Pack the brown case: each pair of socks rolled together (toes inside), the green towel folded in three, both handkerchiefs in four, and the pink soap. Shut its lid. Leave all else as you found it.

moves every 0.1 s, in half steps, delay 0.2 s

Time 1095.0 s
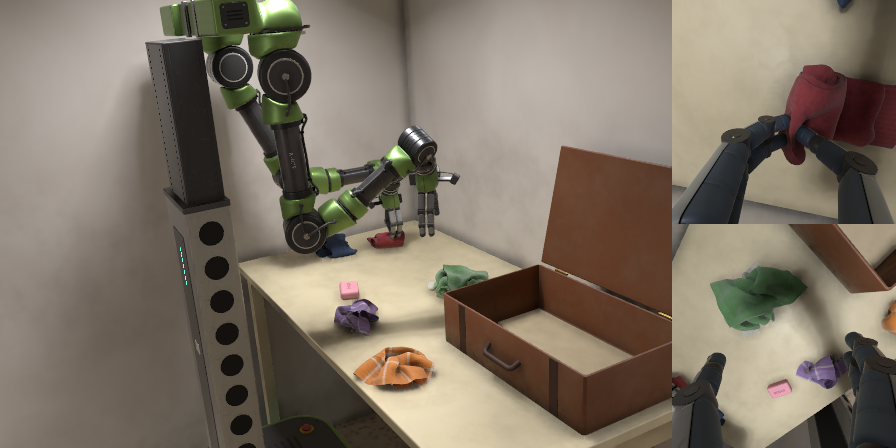C518 R550641670506600503470505405126t500425646i512574647m488574647e468630641 L533689788508597475471526592004t500520644i512500646m488498645e453623754

L493482509467492489500m500507497
L493484509467492487500
L493484511467492487500
L493484509467492487500
L493488509467492487500
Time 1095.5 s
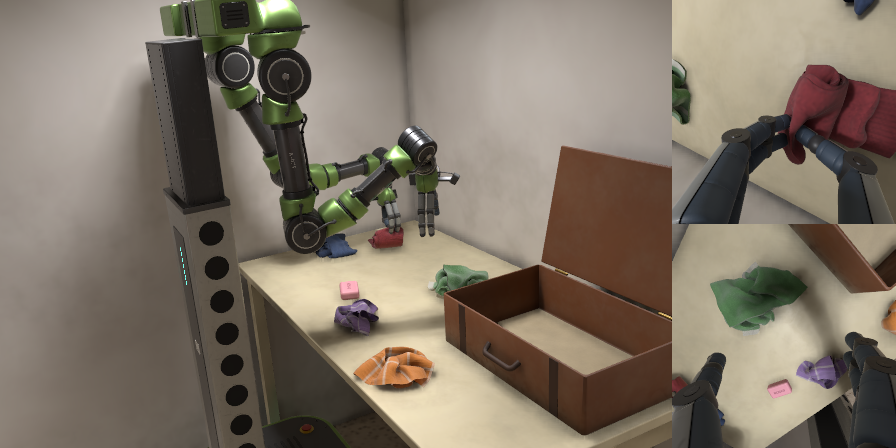C518 R550641670506600503470505405126t500425646i512574647m488574647e468630641 L532685789518587454470549582004t500520644i512500646m488499645e452622759

L493494509465492487500
L493500509463494485500
L493504511465494485500
L491514513473494488500
L491524515485494493500
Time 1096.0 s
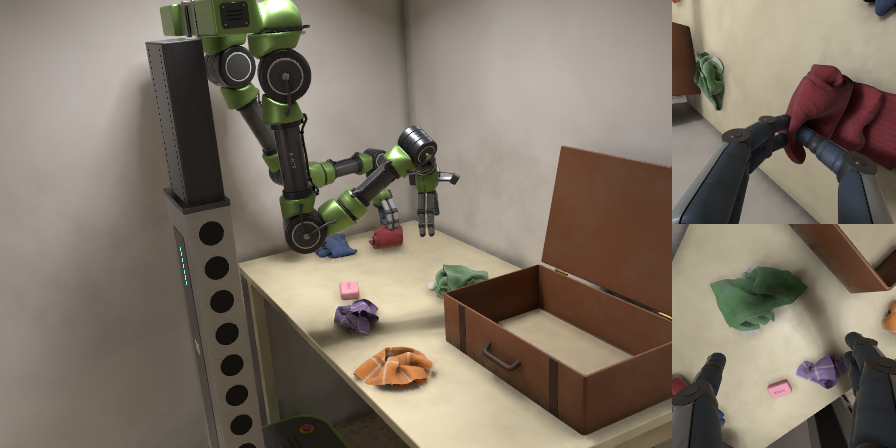C518 R550641670506600503470505405126t500425646i512574647m488574647e468630641 L531684791528571436472570565003t500520644i512500646m488499645e451621765

L487526517
L486520521502496500500
L486514525508498503500m500507497
L484512527510500505500
L484510529514500505500
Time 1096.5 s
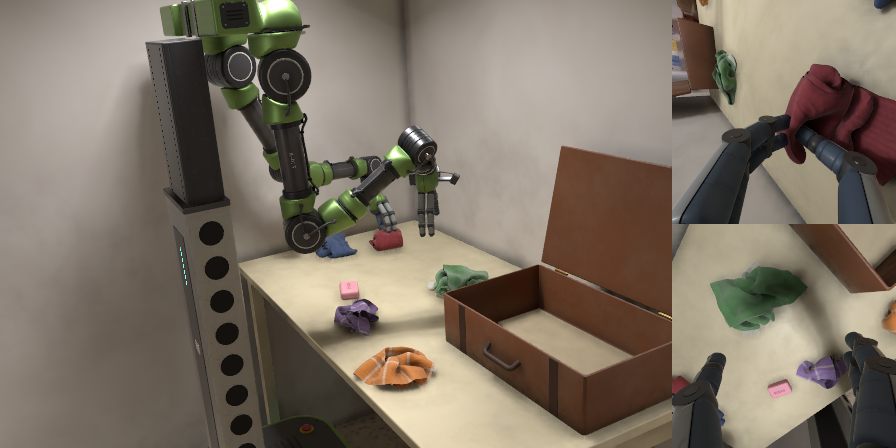C518 R550641670506600503470505405126t500425646i512574647m488574647e468630641 L530687794533564430473577558003t500520644i512500646m488499645e451620768

L483510531515500507500t500492498
L483508533517500507500
L481508531517500509500
L486506523513500507500i500509496
hold
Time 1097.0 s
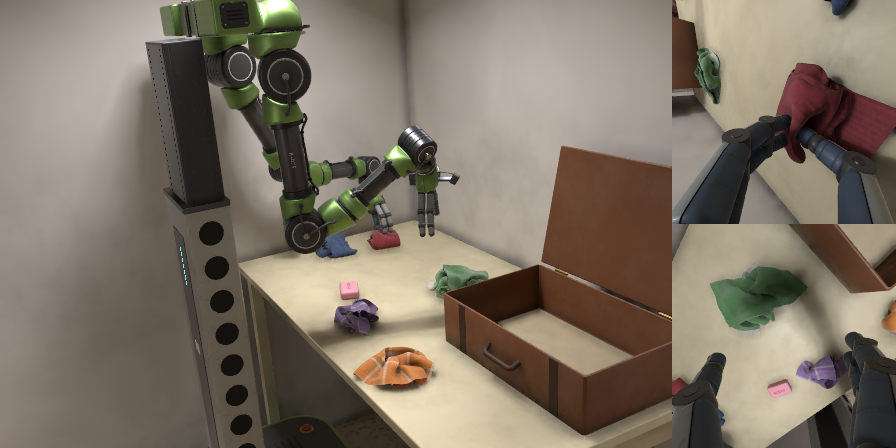C518 R550641670506600503470505405126t500425646i512574647m488574647e468630641 L526690801530572437469570565003t500520644i512500646m488499645e451620769

hold
L498500500502500500500m500507497
hold
hold
hold
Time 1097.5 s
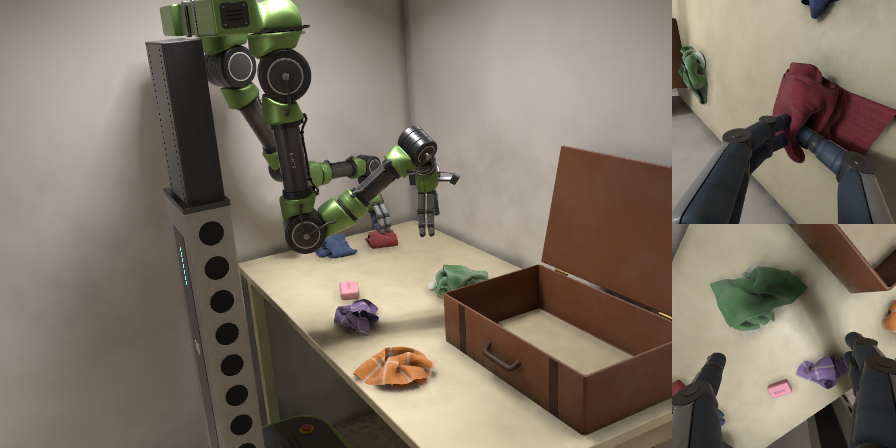C518 R550641670506600503470505405126t500425646i512574647m488574647e468630641 L525691803528576441467566568003t500520644i512500646m488500646e451620769

hold
L503490488496500498500
L508480479490500495500
L510474471488500495500
L513472469487500493500
L515476465485500493500
L517482459483500491500
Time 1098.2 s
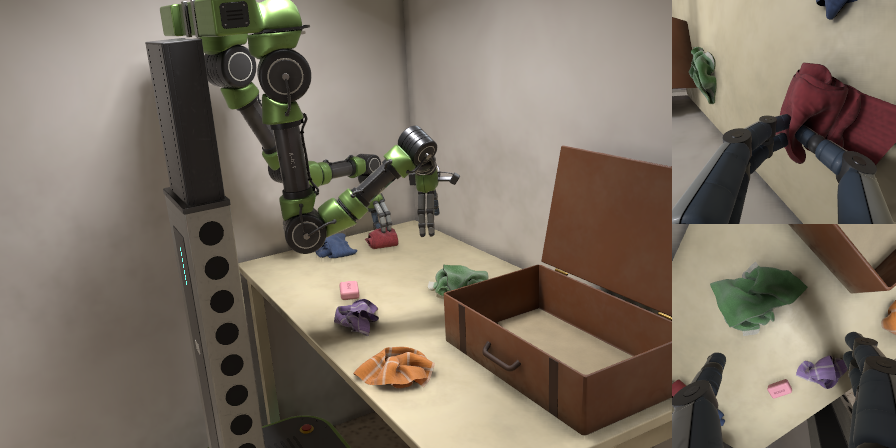C518 R550641670506600503470505405126t500425646i512574647m488574647e468630641 L527688800530572437469570565003t500520644i512500646m488500646e451621768

L520486457481500490500
L520488455481500490500
L520488455479500490500
L520488455479500490500
L520488455479500490500
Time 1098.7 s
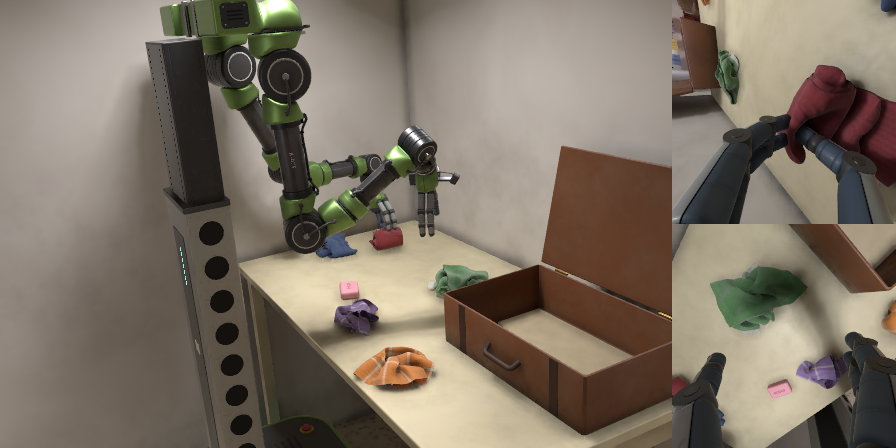C518 R550641670506600503470505405126t500425646i512574647m488574647e468630641 L531684791534561428474579555003t500520644i512501646m488499646e451621767

L520488457479500490500
L520492457475500488500
L520496457469500485500
L522498456465500483500
L522500456463500483500
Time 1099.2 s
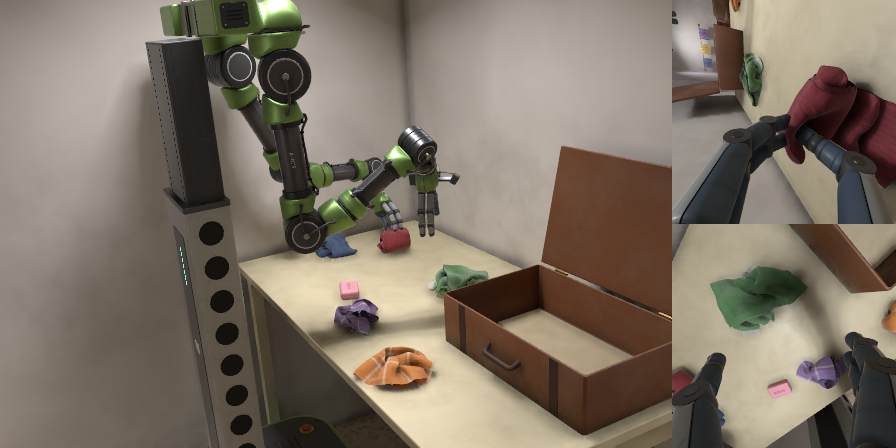C518 R550641670506600503470505405126t500425646i512574647m488574647e468630641 L535683783538547420480588543003t500520644i512501646m488499646e452620767

L522500456463500483500
L520502457465500483500
L515510465471500486500t500491498
L510520475481498490500
L505520486488498495500
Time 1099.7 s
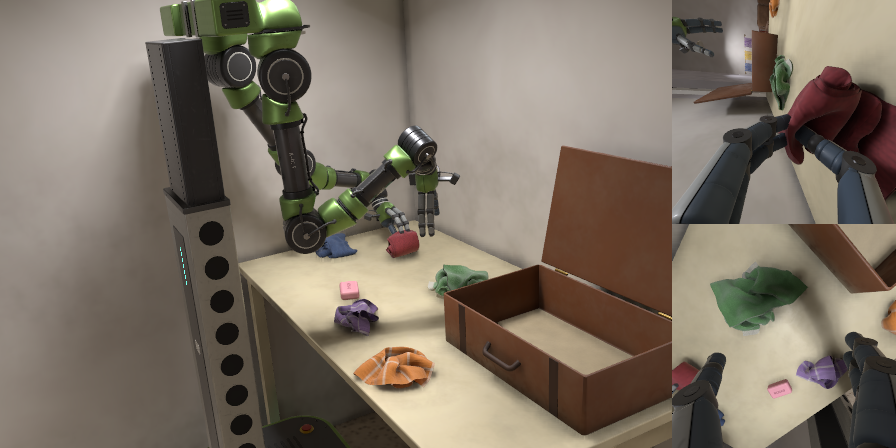C518 R550641670506600503470505405126t500425646i512574647m488574647e468630641 L540683773542519411492598517002t500520644i512501646m488499646e458616771

Lm500508496
hold
Lt500491497
L496498498
hold
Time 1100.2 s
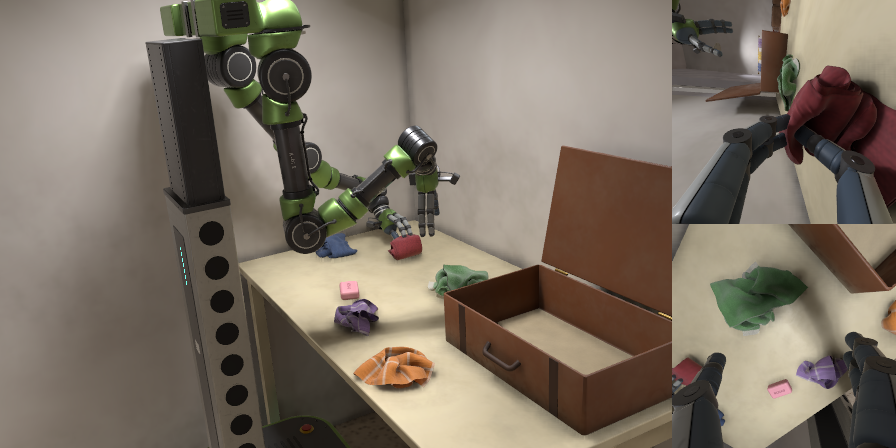C518 R550641670506600503470505405126t500425646i512574647m488574647e468630641 L541685772543513411494599512002t500519644i512501646m488499646e461613774

hold
hold
L498504500
L496508504
L496512506
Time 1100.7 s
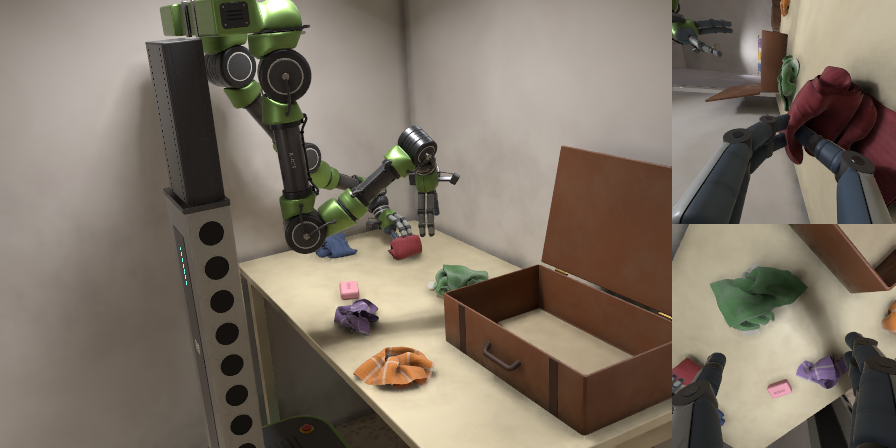C518 R550641670506600503470505405126t500425646i512574647m488574647e468630641 L541686772543514411494599512002t500519644i512500646m488499646e461613774

L493514507
L493510511504500500500
L489506515506500502500
L486504521
L484502523506500502500
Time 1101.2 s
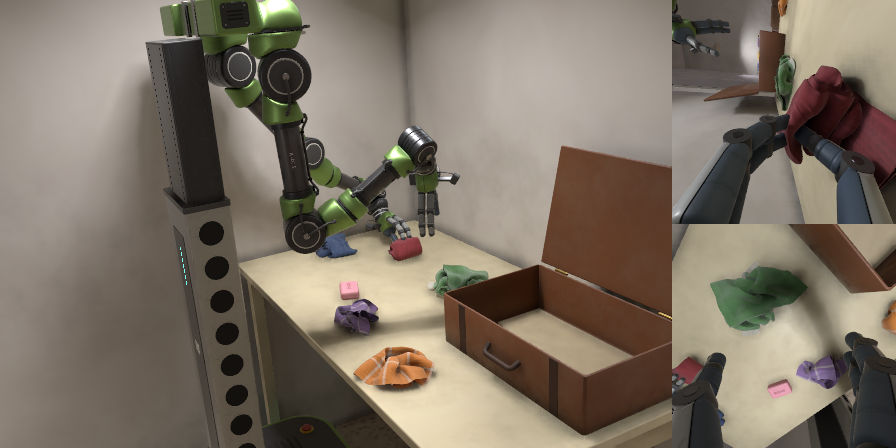C518 R550641670506600503470505405126t500425646i512574647m488574647e468630641 L540688774543515411494599513002t500519644i512500646m488499646e463611777

L484502523510502505500
L486502525515502507500
L486502525517500507500
L484502525519500510500
L484500523523500510500
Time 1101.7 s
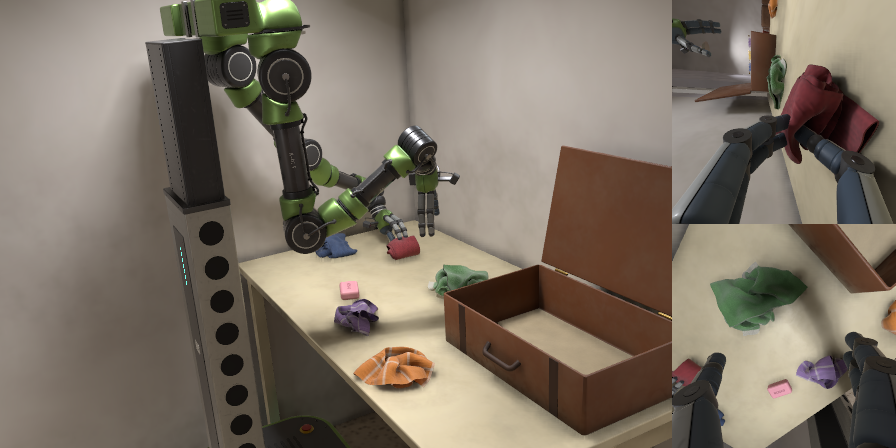C518 R550641670506600503470505405126t500425646i512574647m488574647e468630641 L537689779541523412490597521002t500519644i512500646m488499646e461612777

L486500519527500512500
L489502517529500512500
L491502515529500512500
L493502511521500510500
hold
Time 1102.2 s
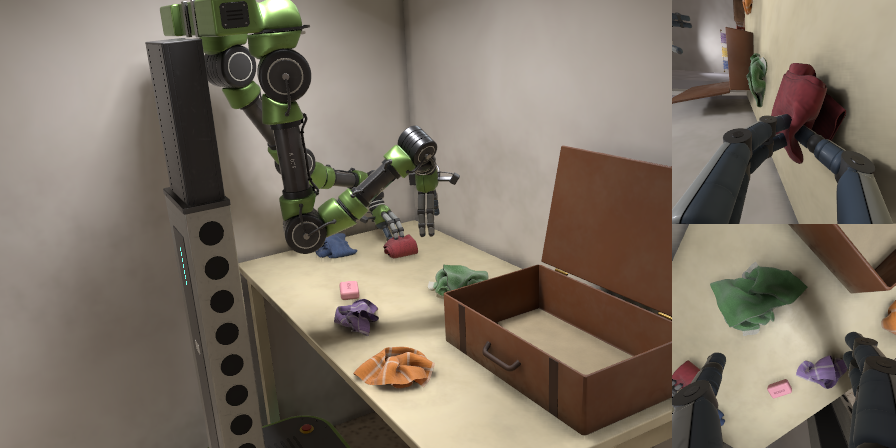C518 R550641670506600503470505405126t500425646i512574647m488574647e468630641 L535690783539542418482591538002t500519644i512501646m488500646e455618771

hold
hold
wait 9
L498496500512500505500t500492497i500508496
L496494502525500512500t500496498i500499498m500499499
L496494504535500517500t500502500i500484500m500485501
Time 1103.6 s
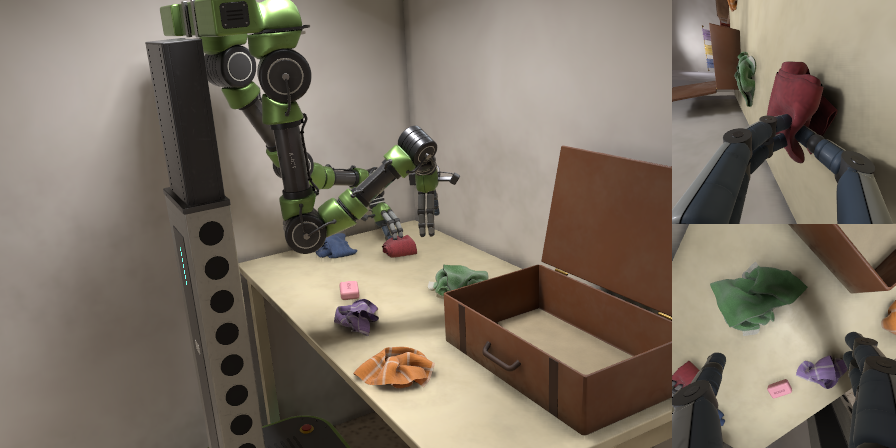C518 R550641670506600503470505405126t500425646i512574647m488574647e468630641 L534691784538547420480588543002t500519644i512501646m488500646e454618770

L496494504539500517500t500506501i500476501m500481501
L496494504539500517500t500508502i500477501m500477501
L496494506539500517500t500505501i500486500m500485500
L495494508539500517500i500494500m500492500
L495492508539500517500m500498500
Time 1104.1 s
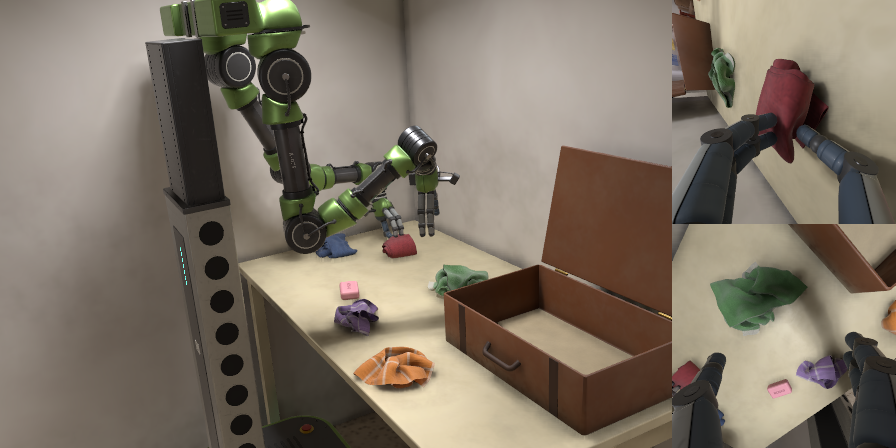C518 R550641670506600503470505405126t500425646i512574647m488574647e468630641 L534690786531569434470573562030t500525645i512478647m488479647e452622763

L495490508539500517500
L496484506541500519500
L496468504543500520500
L498450500543500520500
L503446490541500517500
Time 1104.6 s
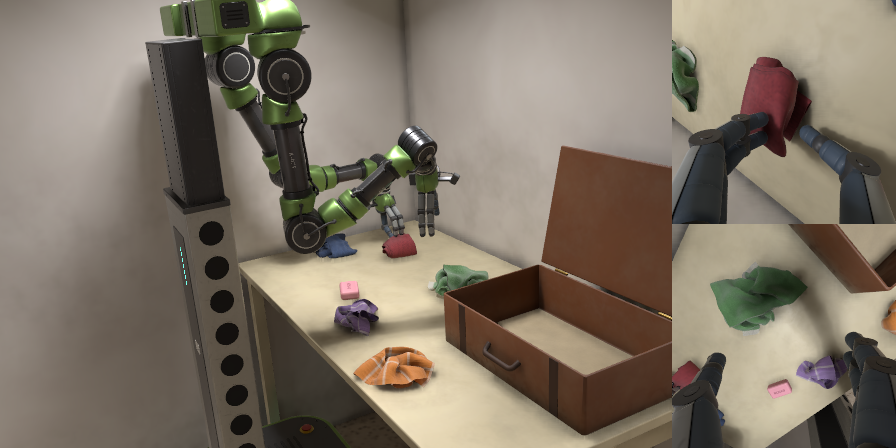C518 R550641670506600503470505405126t500425646i512574647m488574647e468630641 L533690788522586453463552577034t500526645i512475647m488475646e452623758

L508450481539500517500
L510458473537500517500
L513460469535500517500
L515462467535500517500
L515464469533500515500
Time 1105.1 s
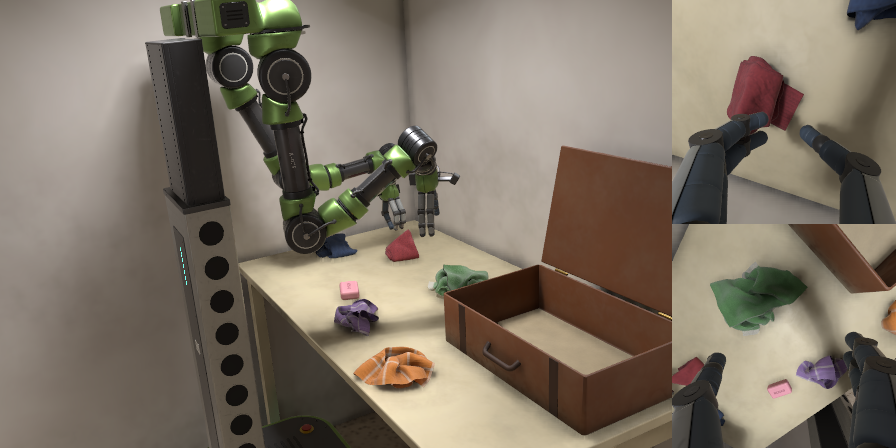C518 R550641670506600503470505405126t500425646i512574647m488574647e468630641 L533681786510597480458522588034t500526645i512475647m488475646e454623753

L508476477525500512500
L503486488
hold
hold
hold
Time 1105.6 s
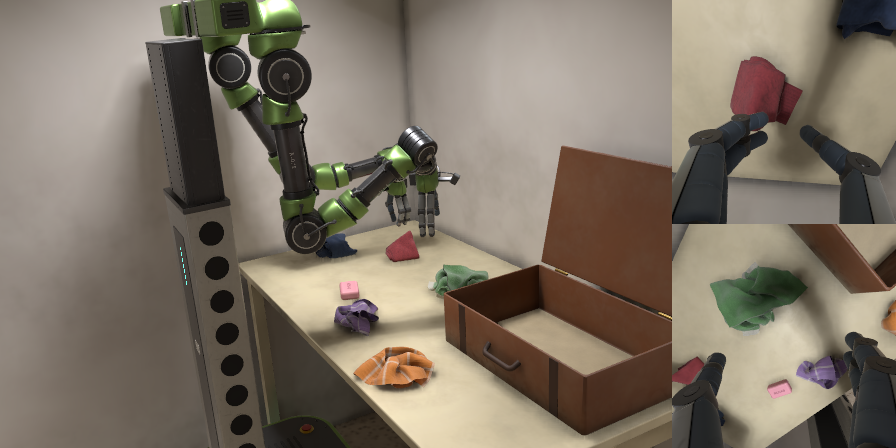C518 R551641670506600503470505405126t500425646i512574647m488574647e468630641 L536675781500600500457500590034t500526645i512475647m488475646e459621748

hold
hold
hold
hold
hold
hold
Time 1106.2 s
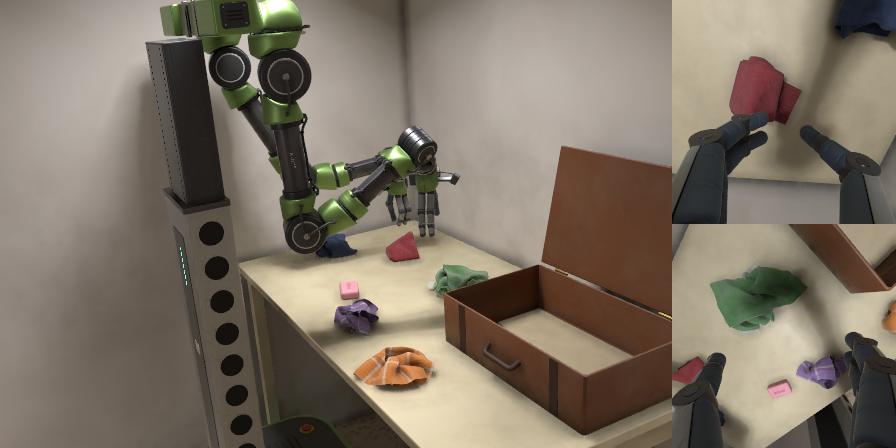C518 R550641670506600503470505405126t500425646i512574647m488574647e468630641 L536675781500600500457500590034t500526645i512475647m488475646e459621748

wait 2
R495508532500494498500t500508500i500491500m500492500 L480496504t500509500i500492500m500491500
R495516562500490498500t500505501i500498501m500498500 L459494509t500517500i500483500m500483500
R493522590498486498500t500507503i500495502m500495502 L443494511t500524500i500476500m500476500
R492522598498484498500t500503499i500496499m500497499 L439494515t500526500i500473500m500474500
R492522602500482498500t500501499i500497499m500497499 L439492515500498500500t500525500i500473500m500477500
R492524600500482498500t500500498i500499499 L439492515t500518499i500481499m500481499
R492524600500482498500t500502499i500498499m500497499 L439492513t500511499
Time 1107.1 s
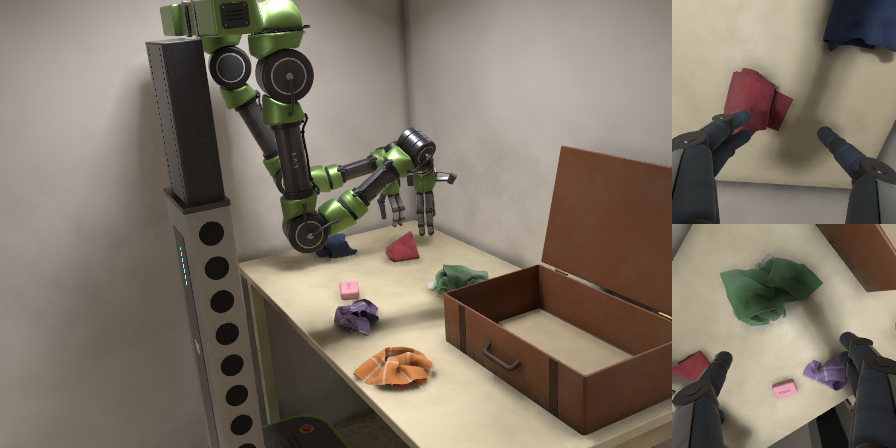C518 R550645684507600503478504403115t500434647i512565648m488566648e469630642 L527674783500600500457500590090t500554646i512447648m488447647e450625748

R492524600500482498500t500505501i500496501m500496501 L437492513
R492524600502482498500t500502500i500498500m500498500 L437492513t500502500
R492524600502482498500t500505501i500497501m500496501 L437492513
R494524600500484498500t500510501i500492501m500492501 L439492513500498500500
R492526600500484498500t500501500i500499500m500499500 L439494513
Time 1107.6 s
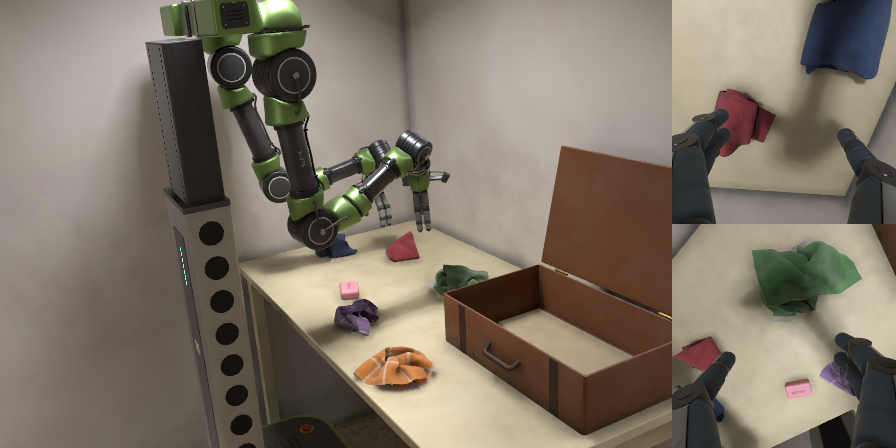C518 R548650702507600503489504401109t500436646i512563647m488563647e473630645 L516672786500600500456500590119t500569645i512433647m488433646e441627747

R490530599500484500500t500495499i500503499m500503499 L443498511
R486536599500482502500 L447504510
R484542599500482504500 L451508508
R482544601498484504500 L453510506500498500500
R482544601498484504500 L453512506
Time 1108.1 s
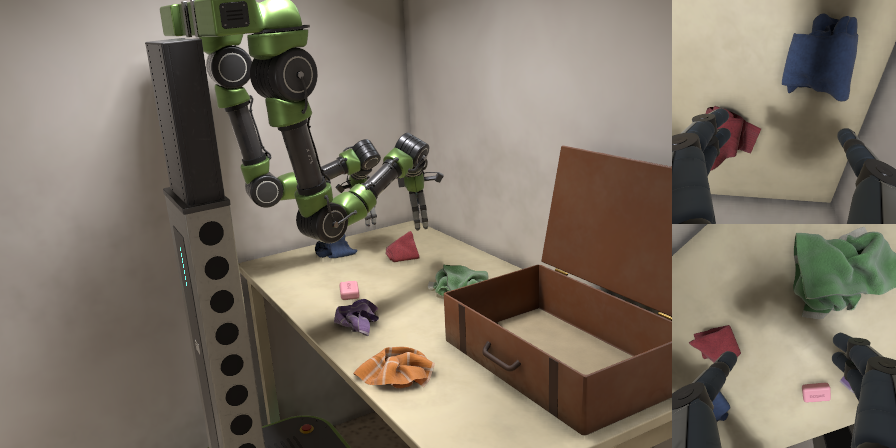C518 R547656725507600503502503400109t500436646i512562647m488562647e481628654 L504672789500600500456500590119t500569645i512433647m488433646e430629744

R482544601498484504500 L453512506
R482544599500484504500 L453512506
R482544599500484504500 L453512506
R482544599500484504500 L453512506
R482542599498484504500 L452512504500498500500
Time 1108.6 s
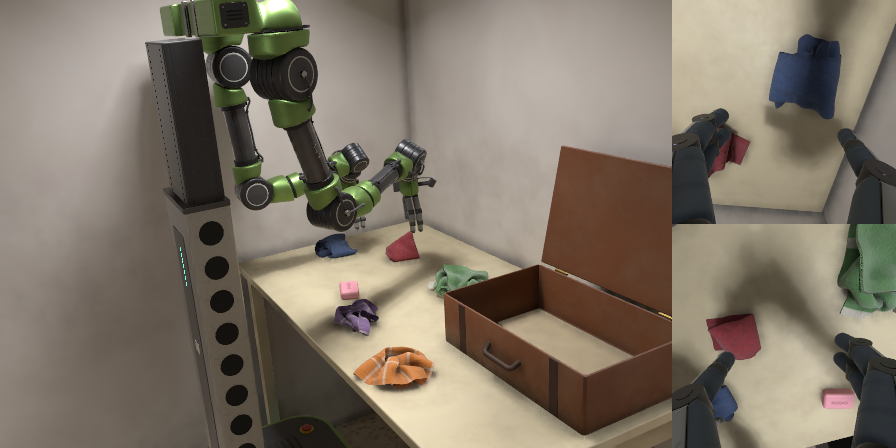C518 R543665744504600502513501401110t500436646i512563647m488563647e486625663 L495674790500600500455500589119t500569645i512433647m488433646e424630742

R484542599498484504500 L453512506
R484540595498484504500 L455510504
R486528567500488502500 L468508503
R491514535
hold
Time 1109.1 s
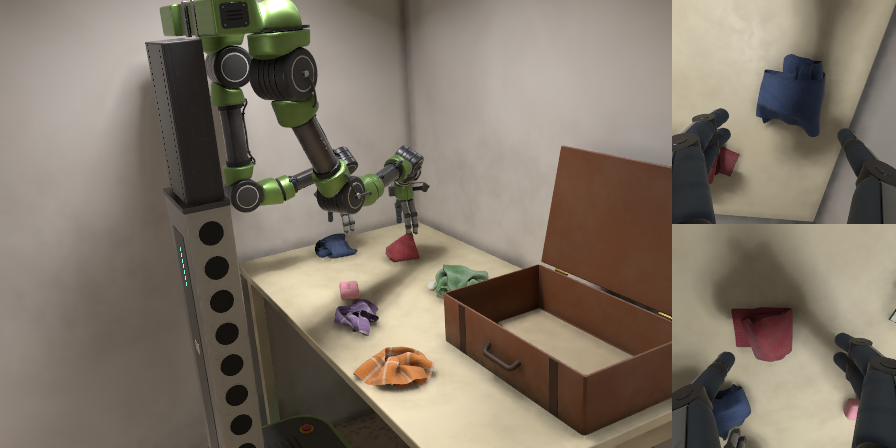C518 R540674764501600499524499403110t500436646i512563647m488563647e493618677 L486677791500600500454500589119t500569645i512433647m488433646e416630739

R498500500
hold
hold
R498518498t500504500i500495500m500495500 L496516498t500499500i500501500
R496538500 L494534498
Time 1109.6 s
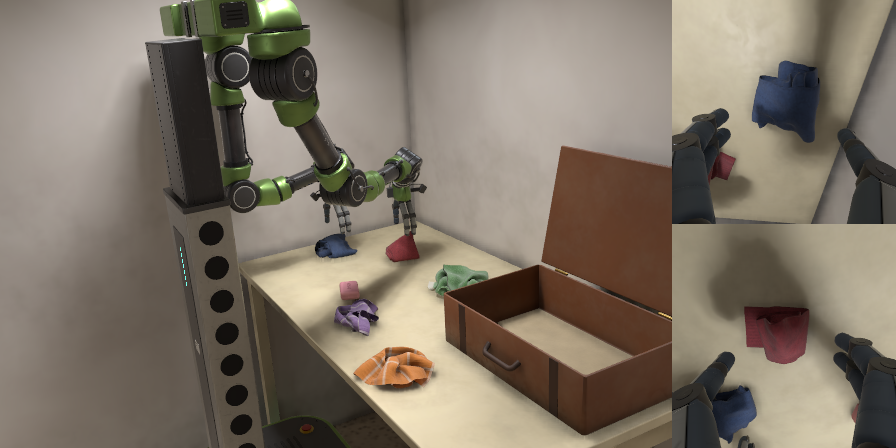C518 R539676769500600500527500404110t500436646i512563647m488563647e494616681 L484678792500600500454500589119t500569645i512433647m488433646e414630738

R494554500500502500500t500504500i500495500m500495500 L494548496
R492558499t500500499i500499500m500499500 L494552498
R492558499t500505501i500496501m500496501 L494554496i500499500
R492556499500502500500t500502500i500499500m500499500 L494554498
R494548498t500505500i500496500m500496500 L496548498
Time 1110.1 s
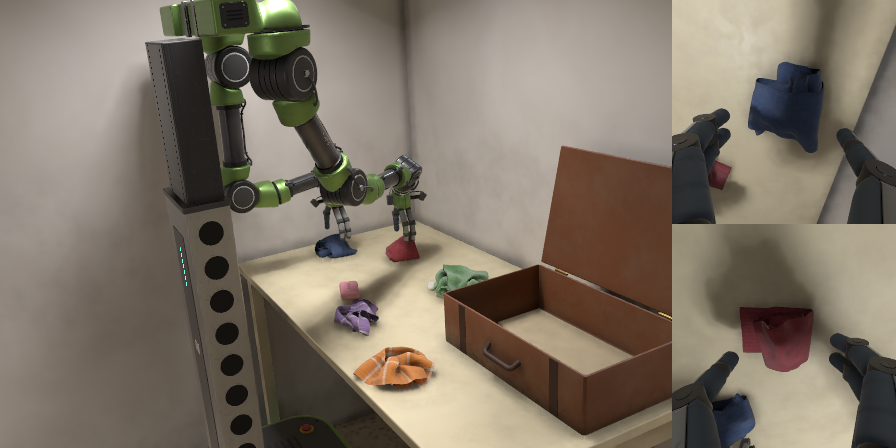C518 R538685769500600500526500403101t500440646i512558647m488558647e494616682 L483685791500600500454500589118t500568645i512434647m488433646e413630738

R496540498t500499500i500501500m500501500 L496540498
R498534498t500499500 L498534498
R498530498i500502500m500502500 L498532498
R500528498 L500532498
R500526498 L498530498
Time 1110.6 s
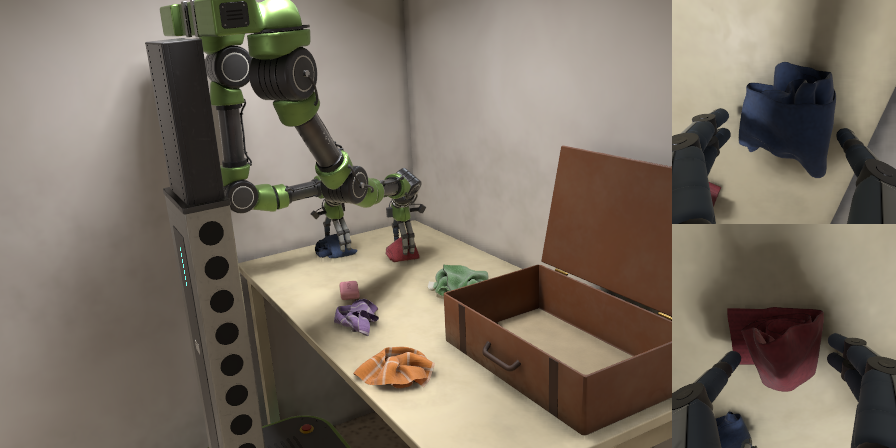C518 R537694769500600499525499403097t500442646i512557647m488557647e495614684 L482695791500600500454500589118t500568645i512433647m488433646e413630738

R500518498 L500520498
hold
hold
L498500498
hold
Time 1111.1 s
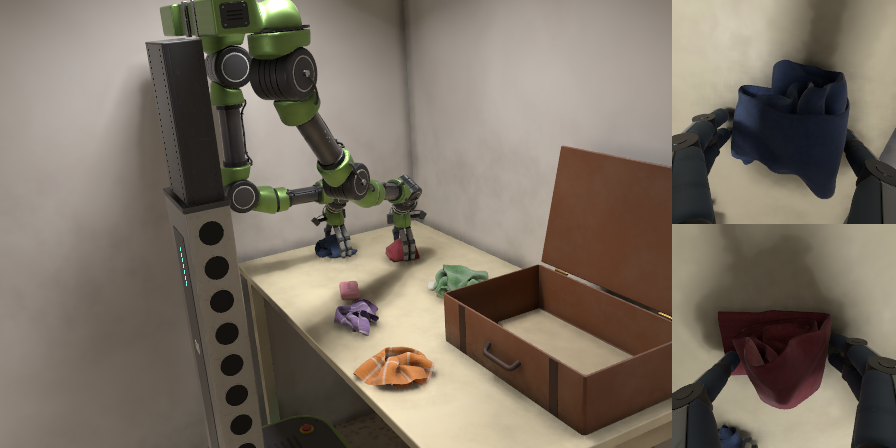C518 R537699769500600499525499403098t500442646i512557647m488557647e496613685 L483699791500600500454500589118t500568645i512433647m488433646e414630738

hold
Rt500507500i500493500m500493500 Lt500491500i500509500m500510500
Rt500510500i500489500m500489500 L498498500t500488500i500512500m500513500
Rt500510500i500489500m500489500 Lt500488500i500512500m500513500
Rt500510500i500489500m500489500 L498498502t500488500i500512500m500513500
Rt500511500i500489500m500489500 Lt500488500i500512500m500513500
Rt500511500i500488500m500488500 L498498502t500488500i500512500m500513500
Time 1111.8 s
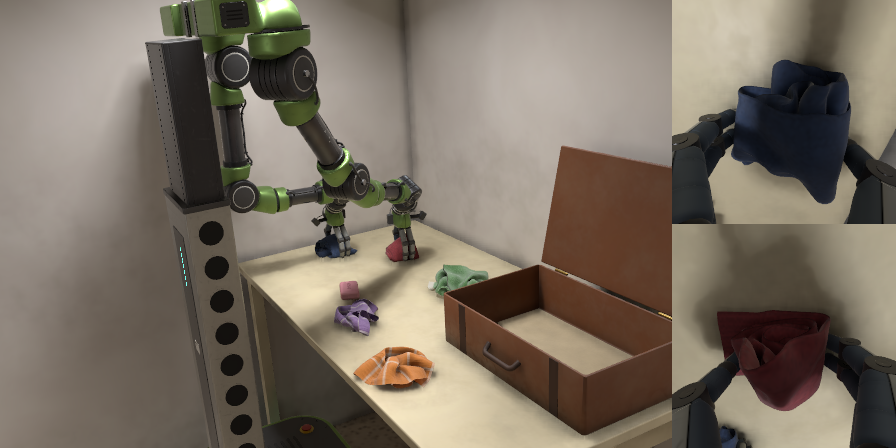C518 R537699769500600499525499403080t500451646i512548647m488548647e496613685 L482700791500600500454500589096t500557645i512443647m488445646e414630738

Rt500511500i500488500m500488500 Lt500488500i500512500m500513500
Rt500512500i500488500m500488500 L498498502t500488500i500512500m500512500
Rt500513500i500487500m500488500 Lt500488500i500512500m500512500
Rt500513499i500488499m500488499 L498498502t500488500i500512500m500512500
Rt500505499i500496499m500496499 Lt500488500i500512500m500512500
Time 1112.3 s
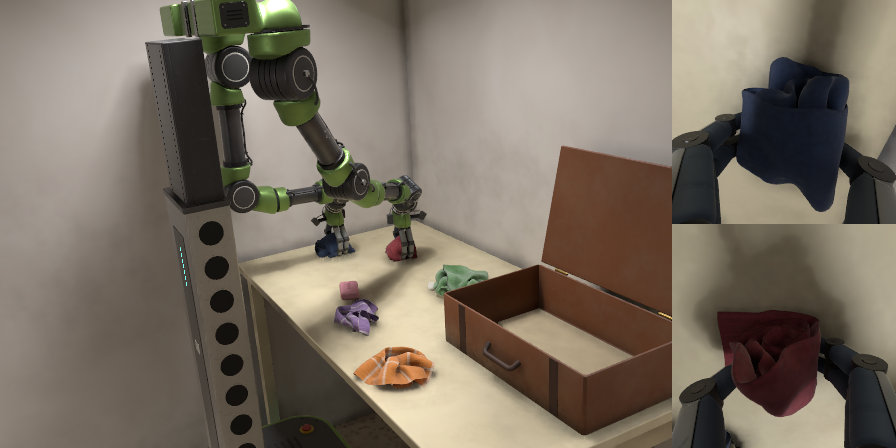C518 R537699769500600499525499403044t500469646i512530647m488530647e496613685 L482699792500600500454500589056t500537646i512463647m488465646e414630738

Rt500508497i500493498m500493498 L496498500t500488500i500512500m500511500
Rt500509497i500492498m500492498 L496498500t500497500i500502500m500501500
Lt500494498i500505499m500504499
L498498502t500491497i500507498m500507498
Rt500505499i500496499m500496499 Lt500490497i500508498m500509498
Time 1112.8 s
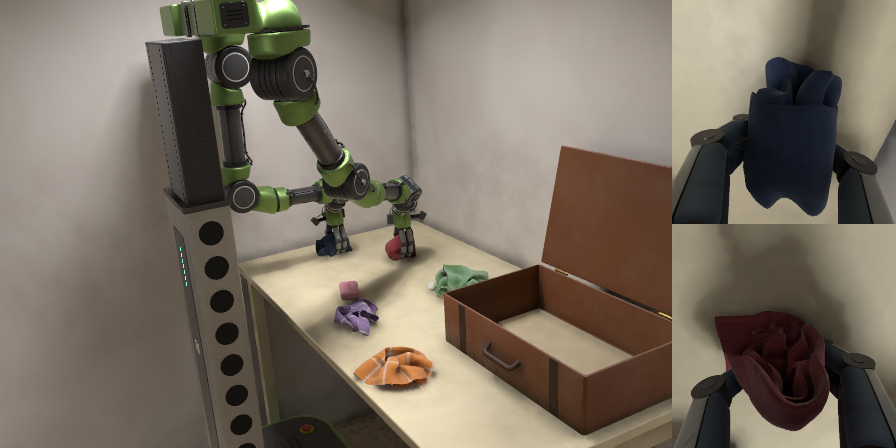C518 R537699769500600499525499403021t500481644i512519646m488519646e496613685 L482699793500600500454500589031t500524646i512475647m488476647e414630738

Ri500496499m500496499 L498498502m500506499
Rt500498501i500501501m500501501 Lt500495499i500505499m500505499
Rt500501500i500499500m500499500 L498500502t500495499
Rt500505499i500496499m500495499
Ri500495499 L498500502i500505499m500505499
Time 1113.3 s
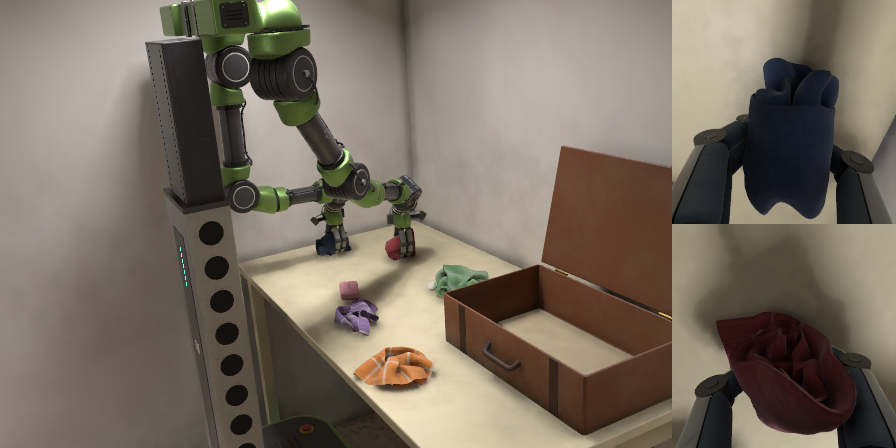C518 R537699769500600499525499403019t500482644i512518646m488518646e496613685 L482699793500600500454500589019t500518644i512480646m488482645e414630738

hold
Rt500503499m500497499 L498498502t500495498
Rt500502500i500498500m500498500
Rt500501500i500499500m500499500 L498498502t500495499
hold
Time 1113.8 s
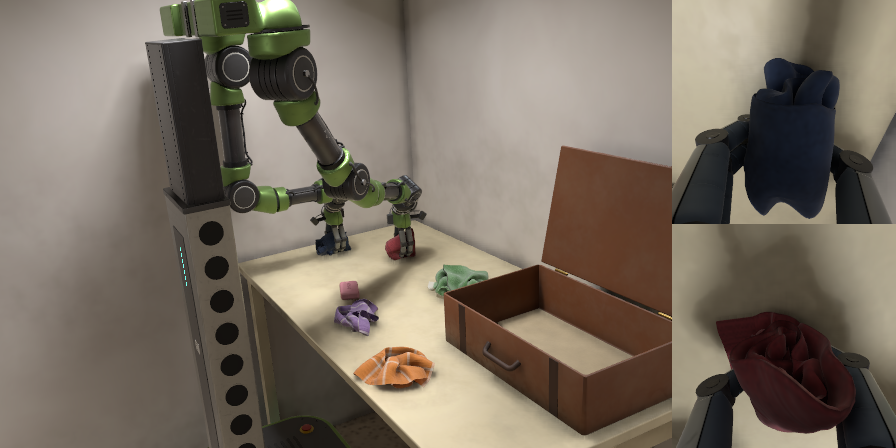C518 R537699769500600499525500403017t500483644i512517646m488517646e496613685 L481699794500600500454500589018t500517644i512481646m488483646e414630738

Rt500501500i500499500m500499500 L496498500
L496498500
Rt500501500 L496498502t500496499i500503500m500504500
Rt500501500i500499500m500499500 Lt500497499m500503500
Li500503500
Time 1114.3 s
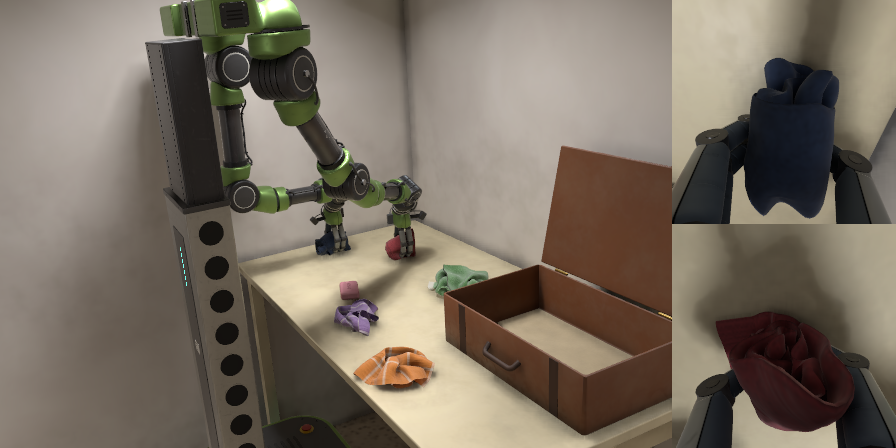C518 R537699769500600499525499403019t500481645i512518647m488518646e496613685 L481699794500600500454500589018t500517644i512481646m488483646e414630738

Rt500501500 L498498500t500498500i500502500m500502500
L498500500t500499500
Lt500499500i500502499
Lt500499500
Li500501500m500502500
Lt500499500
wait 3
Rt500504499i500497499m500497499 Lt500495499i500504499m500504499
Rt500507497i500494498m500494498 Lt500493498i500506498m500506498
Lt500493498i500506498
Rt500506498 Lt500493498m500506498
Li500505499
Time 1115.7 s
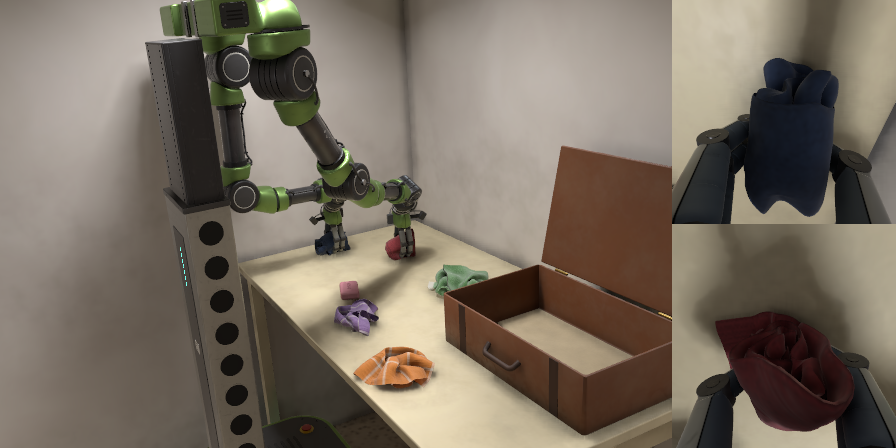C518 R537699769500600499525500403017t500483645i512516646m488517646e496613685 L481699795500600500454500589019t500518645i512481646m488483647e414630738

hold
hold
Li500506498
hold
hold
Li500505499
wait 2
R498482498 L500482498
R498466498 L500464498
R498454498 L498452498
R498450498 L498446498
R500448498 L498446498
R500446494 L500444498
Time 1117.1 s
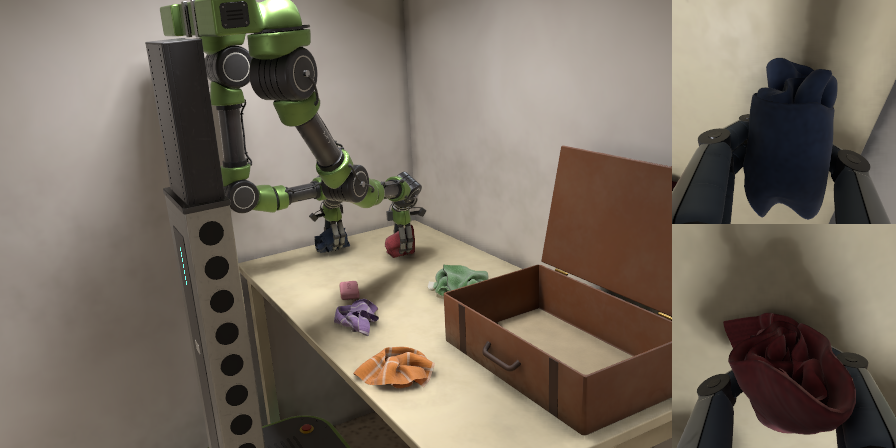C518 R537694769500600500525500403016t500484645i512516646m488517646e495615683 L481694795500600500454500589017t500517645i512482647m488483647e413630737

R502442474500504500500 L504444494500504500500
R506438452500508500500 L511440489502510498500
R507434434500512500500 L513438485502514498500
R508432428500512500500 L515436483502516498500
R508432424500512500500 L515438483502516498500
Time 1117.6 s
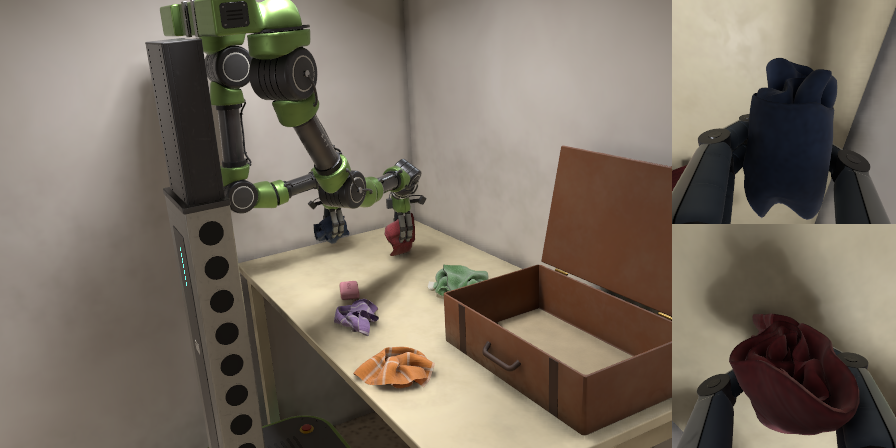C518 R538684767500600500523500403016t500484645i512516646m488517646e493618679 L481684794500600500456500590017t500517645i512482647m488483647e413630737

R508432426500512500500 L517438483502516498500
R508434426500512500500 L515438485502514498500
R510434427500512500500 L515438485502514496500
R510434427500512500500 L515438485500514496500
R508432426498512500500 L515438483500516498500
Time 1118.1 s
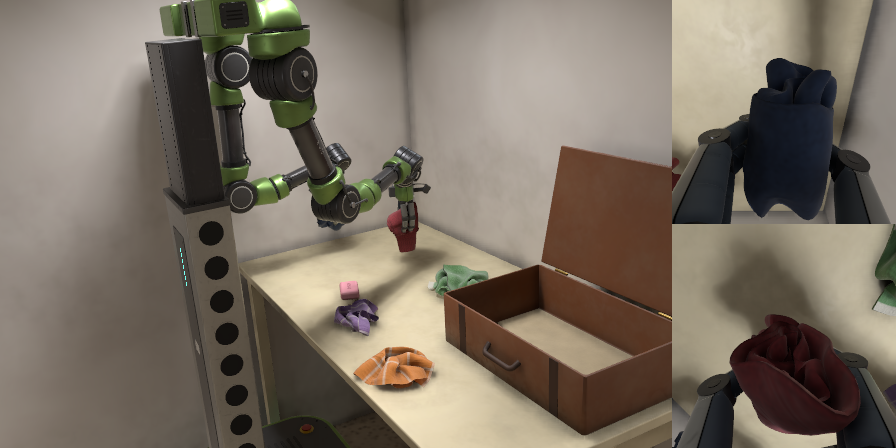C518 R540669751500600501514500401015t500484645i512516646m488517646e487624666 L485670791502600502467499594017t500517645i512482647m488483647e413630738

R508432424498512500500 L517438483502516498500
R508436430498512502500 L515440485502516498500
R506454448 L511456489
hold
R499490488500502500500
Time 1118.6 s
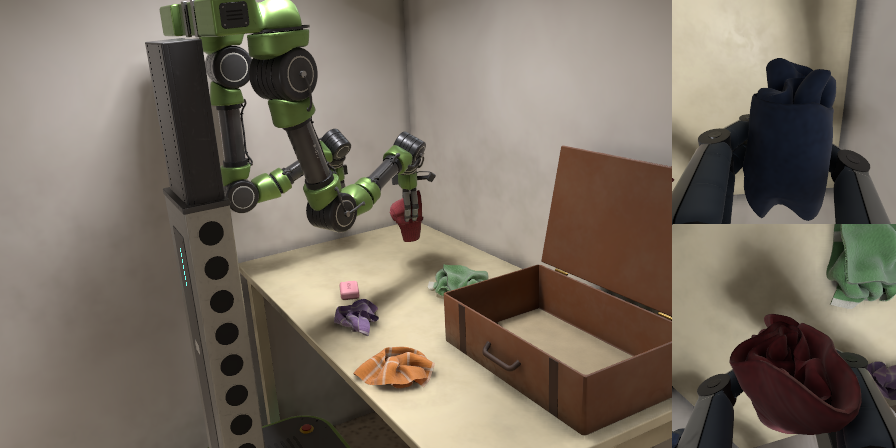C518 R542656736500600500506500400015t500484645i512516646m488516646e485626660 L489658788504600503477498597017t500517645i512482647m488483647e415630739

hold
hold
hold
hold
hold
